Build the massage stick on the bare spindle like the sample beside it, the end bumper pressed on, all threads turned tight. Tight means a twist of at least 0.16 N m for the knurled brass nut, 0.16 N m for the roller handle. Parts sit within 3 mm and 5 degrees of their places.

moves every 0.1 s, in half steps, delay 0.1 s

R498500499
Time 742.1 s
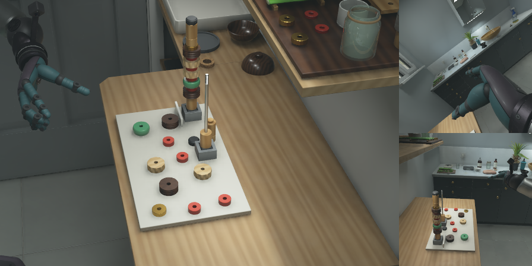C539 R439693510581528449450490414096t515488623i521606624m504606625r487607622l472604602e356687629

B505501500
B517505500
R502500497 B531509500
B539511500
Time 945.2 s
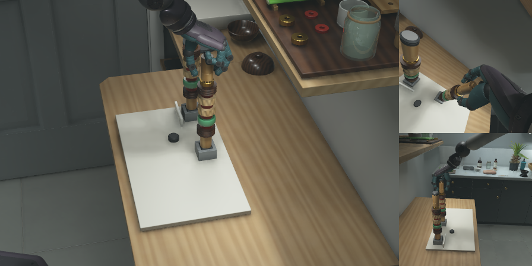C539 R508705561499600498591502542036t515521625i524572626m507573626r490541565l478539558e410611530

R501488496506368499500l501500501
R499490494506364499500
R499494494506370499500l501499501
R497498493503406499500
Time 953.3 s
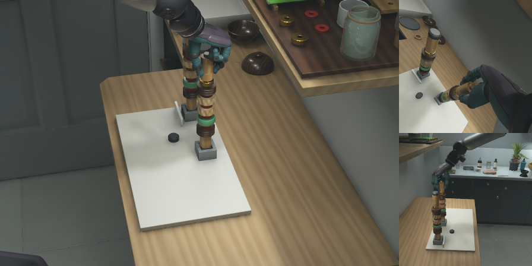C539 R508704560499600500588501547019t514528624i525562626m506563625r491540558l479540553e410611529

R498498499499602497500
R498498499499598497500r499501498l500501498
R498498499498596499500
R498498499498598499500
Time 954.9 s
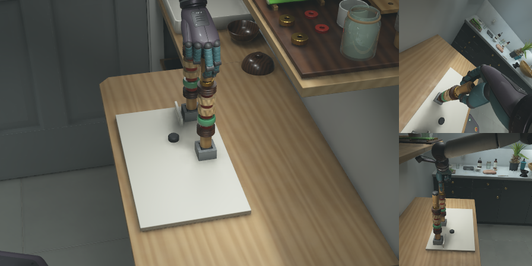C539 R508704560500600500530500405020t515528624i525563626m506563625r490543555l478542551e412628591

R497496498500446500500t500499500i500501500m500501500
R497498498500410500500t500497500i500503500m500503500
R495498497500382500500t500496500i500504500m500505500
R497500498501372498500t500492500i499511499m500509500r500498504l500499503
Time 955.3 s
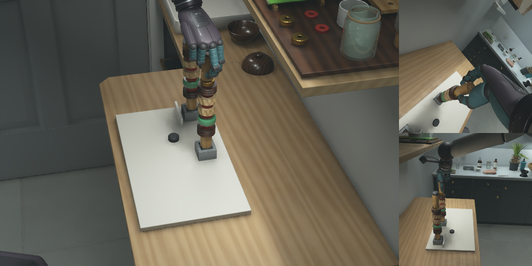C539 R508704560499600500559500419025t515526625i525565626m506566626r490543555l478542551e408622588

R496500499501376498500t500496500i499508499m500506500r500499503
R497498501501388498500i499504499r500498506l501498506
R497496501499396497500i500499500r500499504
R498494499501404498500l500500503
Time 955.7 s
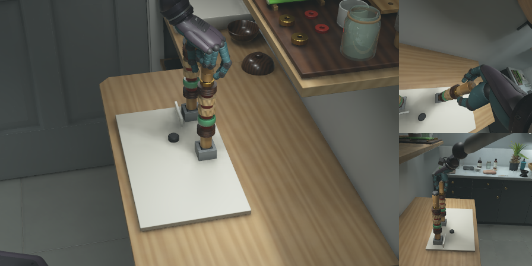C539 R508705560498600500598502481037t515521625i524573625m506573626r490541562l479539557e405608563

R498492499502406497500r500500502l500500502
R499492497502406497500r500500502l500500502
R499492497504396498500r500500502
R499492497503386499500r500500502
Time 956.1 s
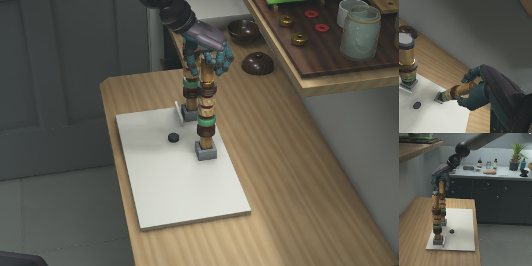C539 R508705561499600498594502535037t515521625i524572626m506573626r490541564l478539559e408609536

R499492497504376498500
R501492496506368499500
R499492494506364499500r500500501e577616422
R497496493504370501500
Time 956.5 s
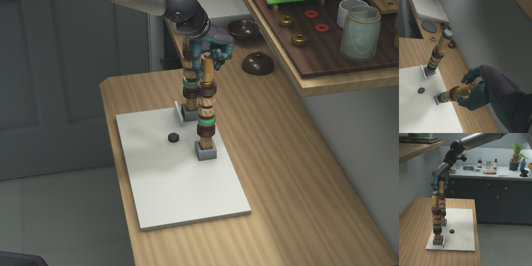C539 R508704561500600498556502583037t515521625i524572626m506573626r490541565l478539559e414619518

R496498495504406501500
hold
R495500497502480501500
hold
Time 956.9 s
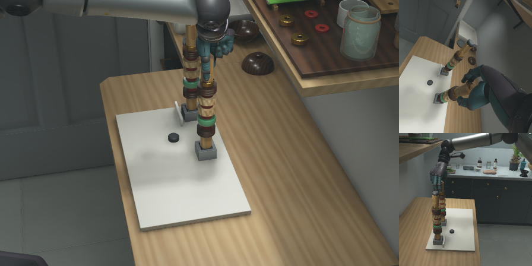C539 R509704560501600500509500600037t515521625i524572626m506573626r490541566l478539559e425633513

hold
hold
Rt500513500i500487500m500487500
hold
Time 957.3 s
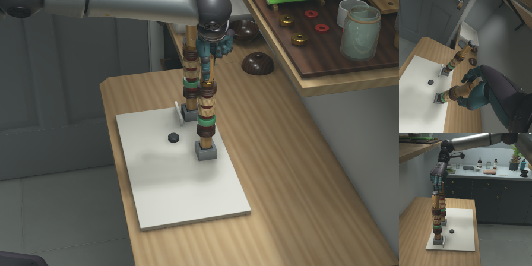C539 R508704560500600500508500600035t515521625i524572626m506572626r490541566l478539559e425634514

Rt500503499i499497499m500498499
Rt501509497i499498498m500499498r500500499l501500499
Rt502518494i498494497m499495496r500500497l501500497
Rt502522493i498490497m499490496
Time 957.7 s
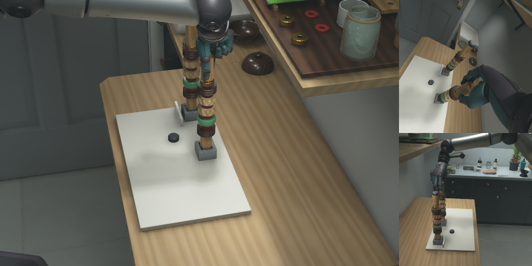C539 R508704560500600500508500600021t515529624i524565625m506566625r490541565l479540558e425634513

R498496499500524500500t502520493r500500497l500500497
R497496501500566500500t502520493i499488496m500489496r500500497
R498496499500604500500r500500497l500501498
R496496499500626500500r500500497l501501498
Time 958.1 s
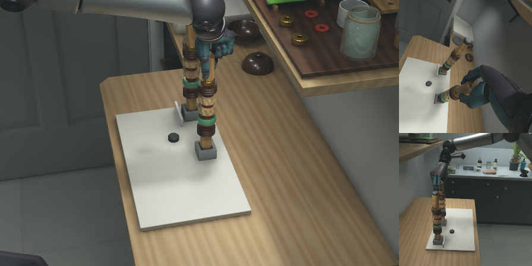C539 R509704561500600500527500596020t514530624i524564625m506565625r490540561l479540555e423631513

R497498498500632500500i498489497r500500497l500501498
R497498498501628498500
R497498498499622497500t503521493i498490497r500501498l500501498
R498498496499610497500
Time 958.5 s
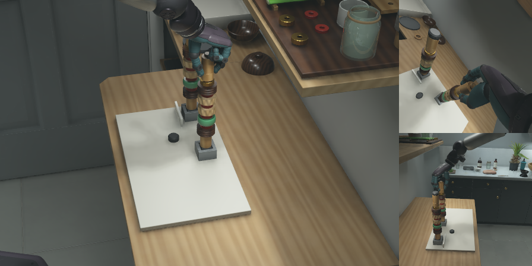C539 R508705561499600500588501547020t514530624i524563625m506565625r490541558l478541552e410611529

R499498497499602497500
R499496497499596497500r499501499
R498496499499596497500
R498496499498598499500
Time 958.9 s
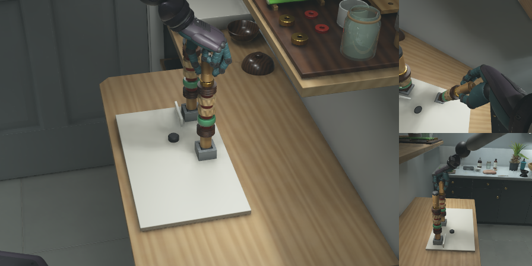C539 R508705560499600501600501492019t514530624i524563625m506565625r490542557l479542551e405607556

R498496499498604499500
R498496499497616501500
R498494499496628499500
R499494502496636499500
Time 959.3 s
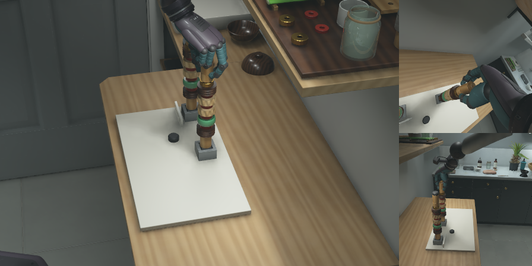C539 R508705560499600502576502435020t514530624i524563625m506565625r490542557l478542551e405615581

R498494503496624499500
R496496502496584499500
hold
hold
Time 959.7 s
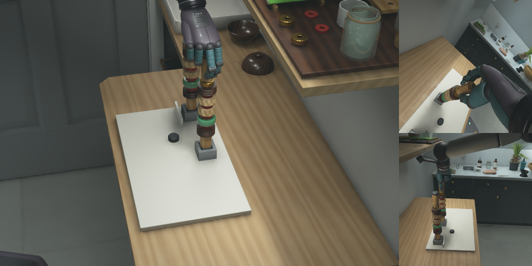C539 R509705560500600500531500405020t514530624i524563625m506565625r490542557l478542551e411628591

hold
R497496501
Rt504518495i498491498m500491497r500501499
R498496499500496500500t501508498i499496499m500496499
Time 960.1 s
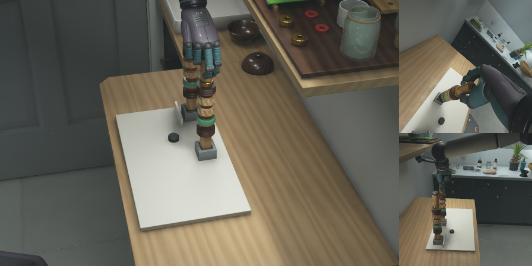C539 R508704560500600500529500404020t514530624i524564625m506565625r490542556l478542551e412628591

R498496499500488500500t500499500i500501500m500501500r500499500
R498496499500454500500t500497500i500503500m500503500r500499500
R498496499501416498500t500496500i500504500m500505500
R497498498501386498500t500494500i500506500m500507500r500499502l500499501
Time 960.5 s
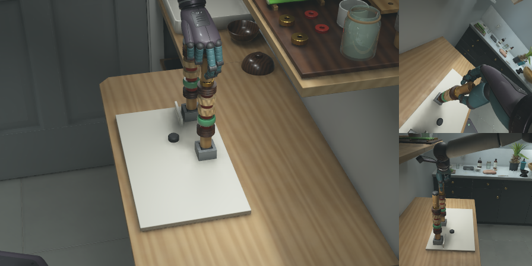C539 R509704561500600500542500409025t514527624i524566625m506568625r490542556l478542551e411626591

R495500497500372500500m500504500r500499506l500498505
R497500498500374500500i499503500l500499504
R497498501501384498500t501499500
R497496501502394497500r500500502l500500502
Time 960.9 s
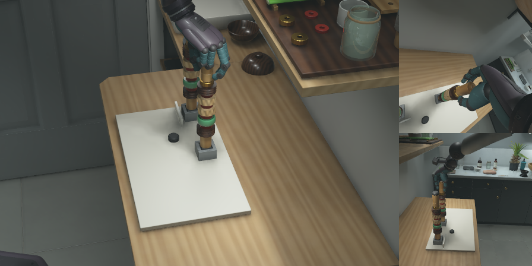C539 R508705560498600500590502457035t514522624i524571625m506573625r490540562l478540555e405612576

R497494501501402496500r500500502
R498494499501406496500r500500502
R498494499501406498500r500500502l500500502
R499494497501398498500r500500502
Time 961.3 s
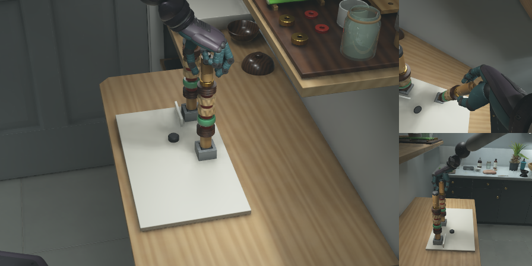C539 R508705561499600499599501512036t515522624i523572625m506573625r490540564l478540557e406607551

R499492497503388499500l501500501
R499490497504378498500
R501490496506370499500l501499501
R501492496506366499500
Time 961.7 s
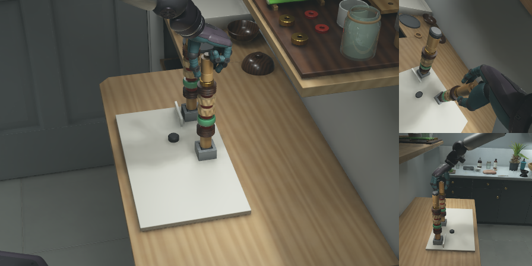C539 R508705561499600498573502568036t515522624i523572625m506573625r490540566l479540559e412614524

R499496494504366501500
R497498493504398501500
R496500495504440501500
hold
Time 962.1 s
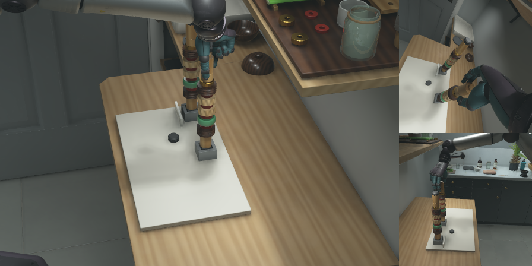C539 R509704561501600499514501599036t515522624i523572625m506573625r490540566l479539560e423631513

R494498498502492501500
hold
hold
R498500499
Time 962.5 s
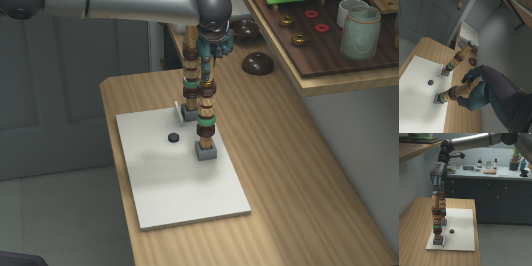C539 R509704560500600500508500600036t515522624i523572625m506573625r490540566l479539560e426635513

Rt500509500i500491500m500490500
Rt500511500i500488500m500488500
Rt500511500i500492500m500489500
Rt500503499i500500499m500501499
Rt501512496i499497498m500499497r500500497l500500498
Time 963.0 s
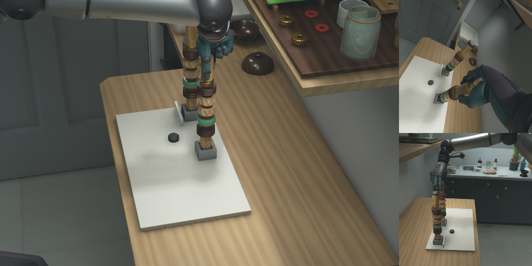C539 R509704560500600500508500600022t515527625i524564626m506563626r490540566l479539560e426635513

Rt502520493i498492497m500494496
R497498501500516500500i498490496m500492496r500500497l501500497
R497496501500556500500t502520493i498486496m499489496r500500497
R497496501500596500500r500500497l501501497
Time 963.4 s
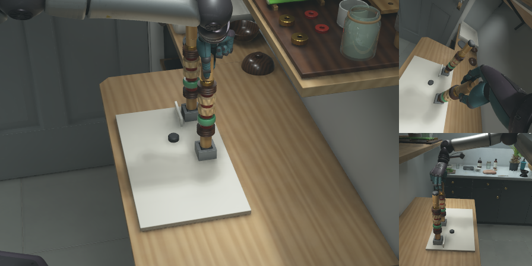C539 R509705561500600500512500599020t515530624i523566625m506565624r490540563l479539557e424632513

R497496498498624499500i499487497r500500497
R497498498500632500500r500500497l500500498
R497498498499630497500m500491497r500501497l500500498
R497500498499624497500
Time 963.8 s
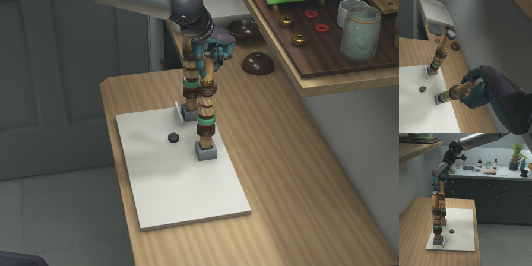C539 R508705561499600500571501570019t514529624i525564625m505563624r490540559l479540554e412615522

R497498498499612497500
R498498499499604497500t504521493r499501498l500501499
R498498499499598497500
R498498499499596497500
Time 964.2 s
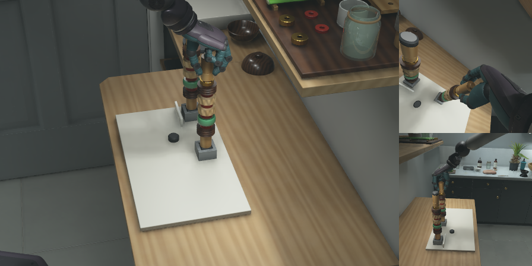C539 R508705560499600500598501521019t514529624i525564625m505563624r490541557l479540552e407607541

R498496499498596499500t505521493r500502499l500501499
R498496499498602499500
R500496500498614499500
R499496502497626498500
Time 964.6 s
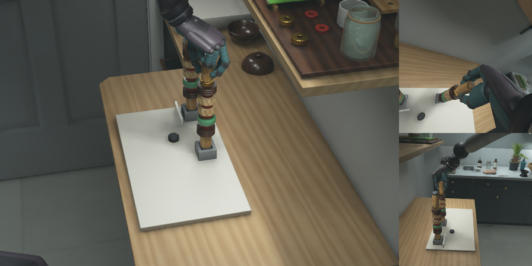C539 R508705560499600501594501467019t514529624i525564625m505563624r490543556l478542551e405609568

R499496502496634499500
R498496503496628499500
R498496503497592501500
hold
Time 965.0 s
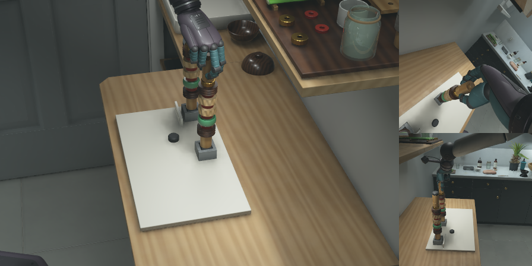C539 R509705560500600501542501409019t515529624i525564626m505563624r490543556l478542551e411626590

hold
Rt504514496i497491497m501496499
hold
hold
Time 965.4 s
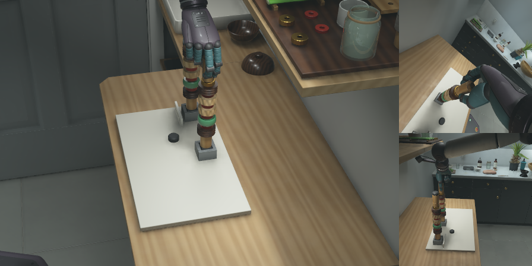C539 R509705560500600500530500404020t515529624i524565626m506563625r490543556l478542551e412628591

R497496501500496500500t501507499i499495499m500498499
R497496501500490500500t499500500i501500500m499500500
R496496499500462500500t499498500i501502500m499502500
R497498498500424500500t500496500i501504500m500504500
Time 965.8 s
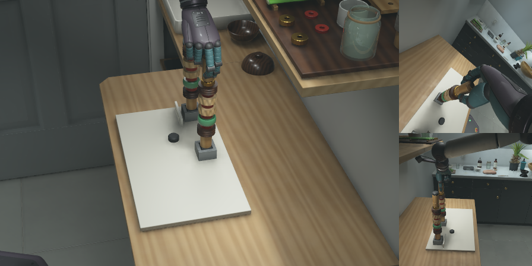C539 R509704561500600500531500405022t515528624i524565626m506564625r490543556l478542551e412628591

R497498498500392500500t500494500i500507500m500507500r500498502l500499502
R495500497500374500500m501507500r500499504l500499503
R497500498501374498500i499503500m501504500r500498507l501498506
R497500498501384498500t500499500
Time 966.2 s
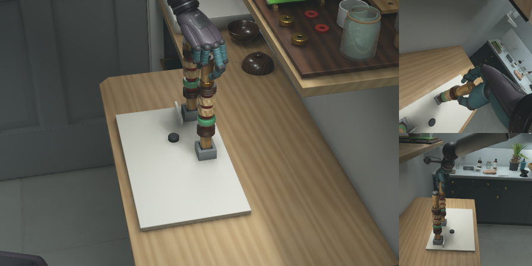C539 R508705560498600500580501439036t515522624i524573626m506572625r490542559l478541553e405613577

R498496499501394496500r500500504l500500503
R497494501501400496500r500500502l500500502
R498494499501404496500r500500502
R498492499501406498500
